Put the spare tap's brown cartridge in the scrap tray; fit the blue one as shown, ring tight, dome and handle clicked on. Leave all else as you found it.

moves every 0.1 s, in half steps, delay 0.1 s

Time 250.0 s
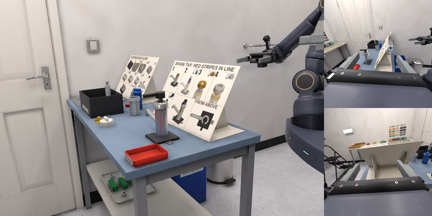C515 R596529551418507443443505582110e679472539 L599507432433507574574518565110e708489420

hold
B500501499
B500504496
B500509492
B501514488
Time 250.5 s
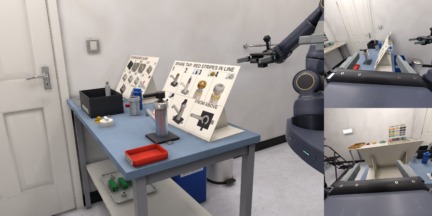C515 R597529550418507444444505583110e680472537 L598507431434507575575518564110e707489417

B501518485
B501522481
B501527476
B502531473
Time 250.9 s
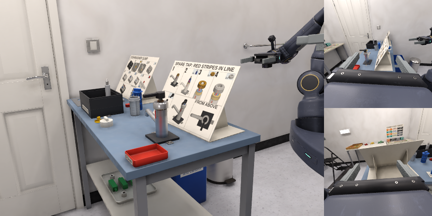C515 R599529546415507448448505585110e681472531 L595507427438507578578518560110e704489410

B502535470
B502538466
B503542463
B503546460
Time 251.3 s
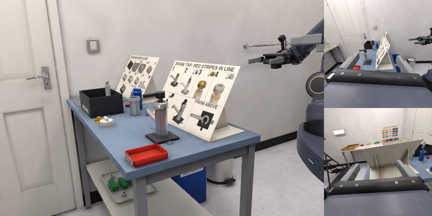C515 R605529536410507456456505590110e684472514 L589507418446507584583518552110e696489392

B503549456
B504553453
B504556452
B505560448
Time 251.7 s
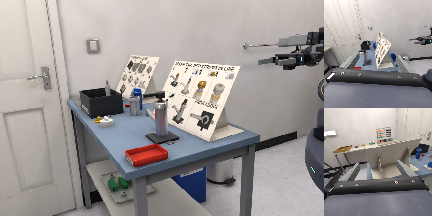C515 R611529521405507470471505595110e686472484 L577507407459507591590518539110e676489362

B505561446
B505563444
B505566441
B506568440
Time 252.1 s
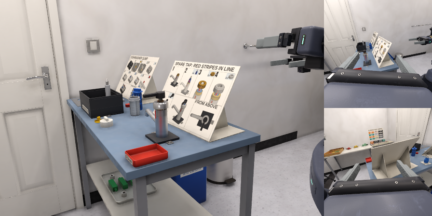C515 R614529505401507485485505599110e684472462 L564507397473507596595518525110e659489342

B506570438
B506573436
B506573436
B507574435
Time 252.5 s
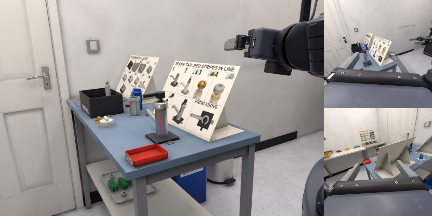C515 R615529482400507506506505600110e672472422 L543507387494507600598518505110e620489310

B507575434
B507576433
B507575434
B507576433
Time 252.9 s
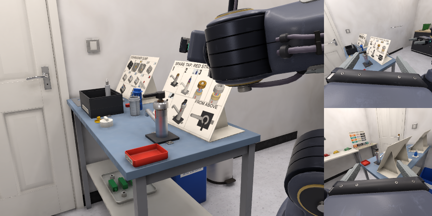C515 R612529464403507523524505597110e660472398 L524507383512507599598518487110e592489296

B507575434
B507574435
B506572437
B506571437
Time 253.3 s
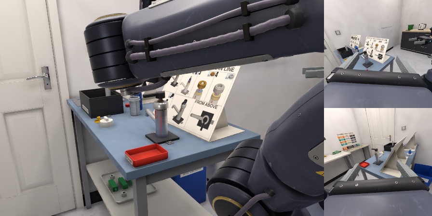C515 R604529443410507542543505590110e638472369 L502507382531507595593518468110e551489283

B506571437
B506570438
B506568441
B505565443
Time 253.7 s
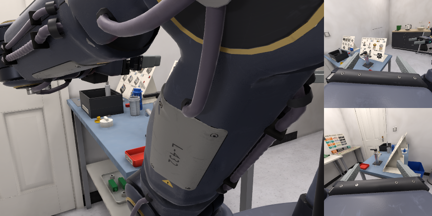C515 R594529426419507558559505581110e613472346 L482507385548507587585518451110e511489278

B505562446
B505560447
B504557450
B504554452
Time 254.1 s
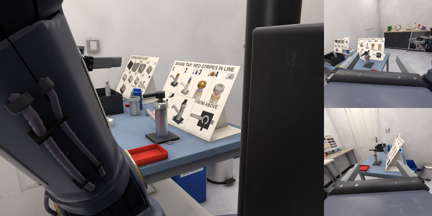C515 R582529413430507571571505570110e587472331 L465507390562507578576518438110e475489281

B504551455
L500500502 B503547458
B503543462
B503540465
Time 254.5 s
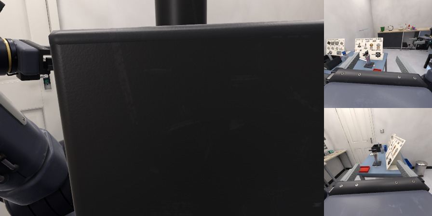C515 R571529404440507580580505560110e565472321 L452507397572507569567518428110e447489287

B502537468
B502532472
B501527476
B501523479
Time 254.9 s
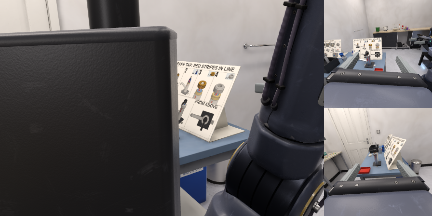C515 R562529398448507585586505552110e545472316 L442507403579507562560518422110e424489295

B501519483
B501515487
B500511491
B500506495
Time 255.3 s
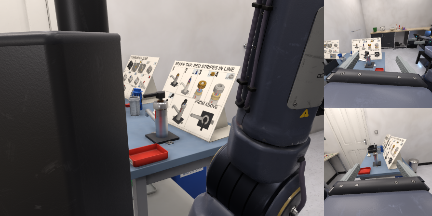C515 R558529396452507587588505548110e538472315 L439507406581507558557518419110e417489299

B500503498
B501504496
B502509492
B503516486
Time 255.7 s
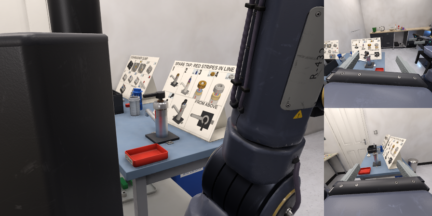C515 R557529395453507588588505547110e536472314 L439507407582507557555518419110e414489300

B503522481
B504528476
B506533471
B507538466
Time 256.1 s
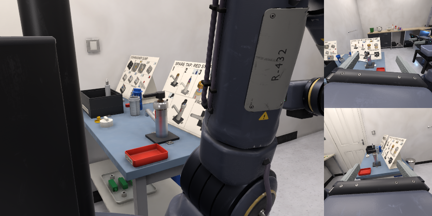C515 R550529393459507591591505540110e522472314 L433507413586507551549518415110e400489309

B507542463
B509548458
B510553454
B511557451
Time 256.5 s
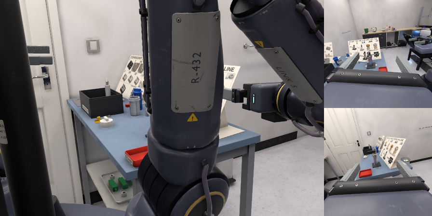C515 R540529391469507595595505530110e507472315 L425507424591507542540518410110e384489321

B511558449
B512562446
B513566442
B513567441
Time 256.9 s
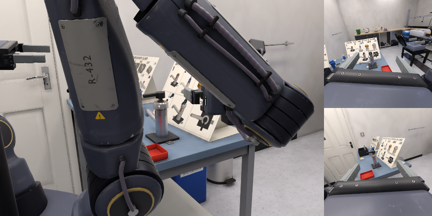C515 R521529390487507599599505513110e473472322 L415507443597507525523518404110e354489353

B514570438
B515571437
B515573436
B514571438
